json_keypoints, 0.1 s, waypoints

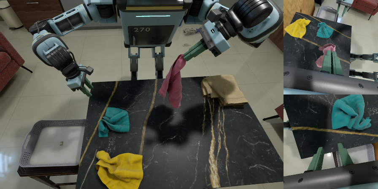R 471 -325 897, 1 27 -96, 100 0 1, 38. L 509 87 1122, 1 -67 -74, -100 -1 0, 2. Base. Camera 918 -103 1471, -58 4 -81, 6 100 1
{"right": {"points": [469.8, -357.5, 1012.3, 441.7, -325.3, 896.5, 499.4, -325.2, 896.9]}, "left": {"points": [508.6, 166.8, 1211.6, 498.4, 86.5, 1122.4, 520.4, 86.8, 1122.3]}, "base": [0.0, 0.0, 0.000]}

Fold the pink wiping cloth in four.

{"right": {"points": [469.8, -357.5, 1013.0, 441.7, -325.3, 897.2, 499.3, -325.2, 897.6]}, "left": {"points": [507.8, 165.6, 1212.2, 496.5, 85.2, 1123.0, 520.7, 85.6, 1122.9]}, "base": [0.1, -0.2, 0.000]}
